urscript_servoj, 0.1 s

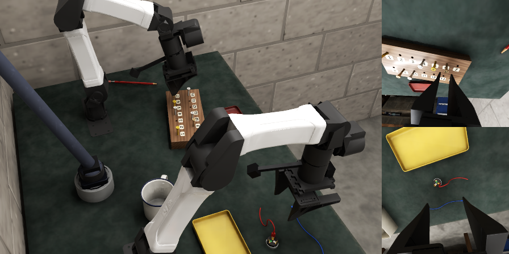R joints 0 28 71 84 91 6, 398 -296 917, -6 -1 -100, 9 100 -2, 75. L joints 15 -9 121 53 90 1, 301 236 882, 25 -7 -97, 24 97 0, 22. Camera -11 -807 1742, 24 69 -68, 94 -34 0
servoj([0.0040, 0.4912, 1.2384, 1.4690, 1.5803, 0.0975]) # right
rq_move(0) # right
servoj([0.2554, -0.1528, 2.1089, 0.9275, 1.5700, 0.0130]) # left
rq_move(181) # left

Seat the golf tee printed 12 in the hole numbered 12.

servoj([0.2558, -0.1532, 2.1140, 0.9178, 1.5700, 0.0130]) # left
